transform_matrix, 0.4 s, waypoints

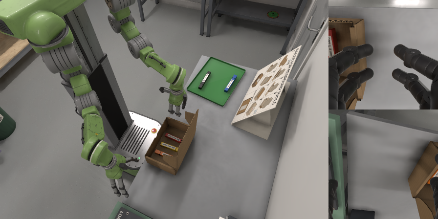R 392 -410 949, 24 6 -97, -24 97 0, 126, tips 19 -74 147, 18 74 147, -18 74 147, -18 -74 147. L 438 3 911, 1 -1 -100, 1 100 -1, 25, tips 19 21 146, 18 -21 146, -18 -21 147, -18 21 146. Base. Camera 738 -583 1900, -31 47 -83, 90 44 -9
right matrix: -0.942 -0.239 0.235 0.392 -0.232 0.971 0.057 -0.410 -0.242 -0.001 -0.970 0.949; gripper: 0.126; thumb: 0.019 -0.074 0.147; index: 0.018 0.074 0.147; middle: -0.018 0.074 0.147; ring: -0.018 -0.074 0.147
left matrix: -1.000 0.006 0.007 0.438 0.006 1.000 -0.008 0.003 -0.007 -0.008 -1.000 0.911; gripper: 0.025; thumb: 0.019 0.021 0.146; index: 0.018 -0.021 0.146; middle: -0.018 -0.021 0.147; ring: -0.018 0.021 0.146
base: 0.000 0.000 0.000

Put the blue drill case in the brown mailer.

right matrix: -0.943 -0.238 0.234 0.392 -0.232 0.971 0.055 -0.410 -0.240 -0.002 -0.971 0.949; thumb: 0.019 -0.074 0.146
left matrix: -0.925 -0.381 0.000 0.478 -0.381 0.925 0.004 0.117 -0.002 0.004 -1.000 0.908; gripper: 0.039; thumb: 0.019 0.028 0.146; index: 0.018 -0.028 0.146; middle: -0.018 -0.028 0.147; ring: -0.018 0.028 0.146
